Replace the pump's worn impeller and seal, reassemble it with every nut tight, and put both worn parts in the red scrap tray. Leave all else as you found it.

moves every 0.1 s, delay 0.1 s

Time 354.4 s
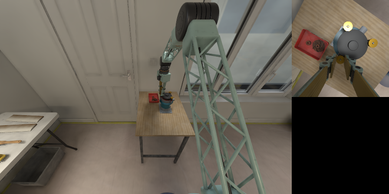C538 R540651465500600500533500406027e544500368

R500500500500542500500
R500500500500542500500
R500500500500542500500
R500500501500542500500
R500500501500543500500
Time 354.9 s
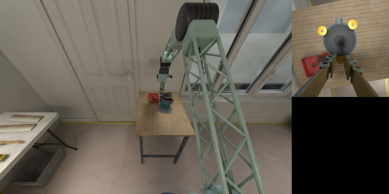C538 R540651465500600500459500409027e544500368

R500500501500543500500
R500500501500542500500
R500500501500541500500
R500500501500531500500
R500500501500516500500
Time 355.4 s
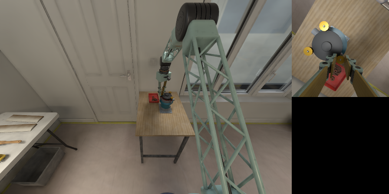C538 R540651465500600500407500462027e544500368

hold
hold
R500500501500499500510
hold
hold
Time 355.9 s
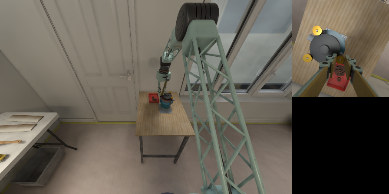C538 R540651465500600500403500476028e544500368

hold
hold
R500500500500489500500
R500500500500473500500
R500500500500461500500
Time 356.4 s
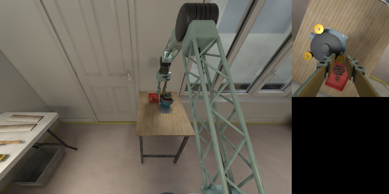C538 R540651466500600500406500465037e544500368

R500500500500458500500
R500500500500458500500
R500500500500458500500
R500500500500458500500
R500500500500458500500
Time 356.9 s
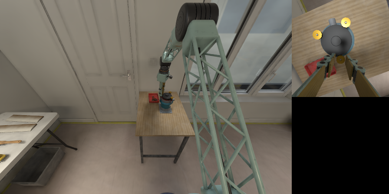C538 R540651466500600500455500411037e544500368

R500500499500457500500
R500500499500457500500
R500500500500458500500
R500500500500458500500
R500500500499458500500
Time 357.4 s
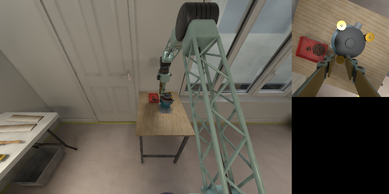C538 R540651465500600500530500405037e544500368

R500500500500458500500
R500500501500458500500
R500500500500458500500
R500500500500458500500
R500500500500458500500
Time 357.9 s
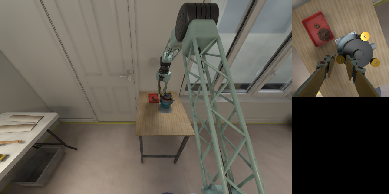C538 R540651465500600500588500452037e544500368

R500499500500458500500
R500500500500458500500
R500501500500458500500
R500500500500458500500
R500500500500458500500
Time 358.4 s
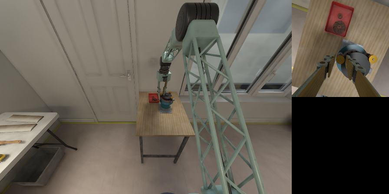C538 R540651466500600500597500526037e544500368

R500500500500458500500
R500500500500458500500
R500500500500458500500
R500500500500457500500
R500500500500457500500
